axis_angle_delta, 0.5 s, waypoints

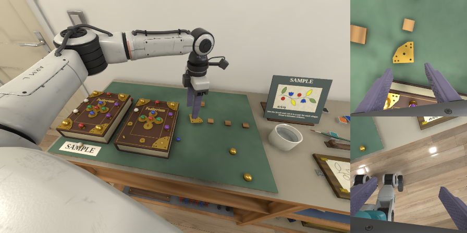R 311 -310 295, 0 0 -100, -17 -98 0, 128. L 542 160 93, -2 0 -100, -78 -62 2, 66. Base. Head 27 46. Camera 142 36 477, 62 32 -72, 46 -89 0

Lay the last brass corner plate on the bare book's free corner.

right position: 0.0 0.0 0.0; rotation: 0.37 0.89 -0.27 0.1
left position: 1.8 -0.2 -3.6; rotation: 0.07 -0.15 -0.99 6.2
base: 0.0 0.0 0.0
